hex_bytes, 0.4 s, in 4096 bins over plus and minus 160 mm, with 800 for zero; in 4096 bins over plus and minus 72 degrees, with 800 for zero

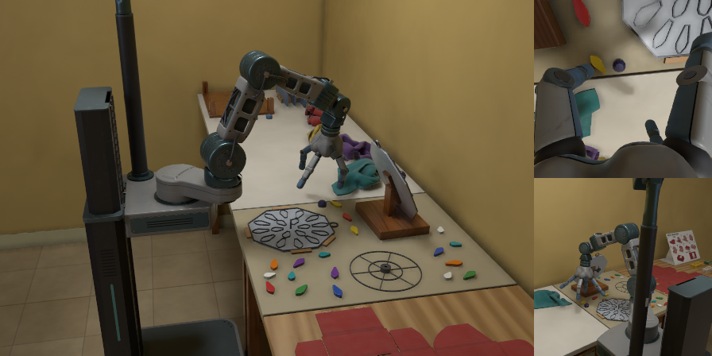R 178 786 1734, -12 98 15, -78 -18 60, 130, tips 0 -74 158, 124 0 139, 0 75 158, -124 0 139. Base. Camera 884, 0 42 91, 100 0 0

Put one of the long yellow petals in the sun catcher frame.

7BF5FA8F38BC81E8B66408008C17FE80080080080075E7FE800800800800800800
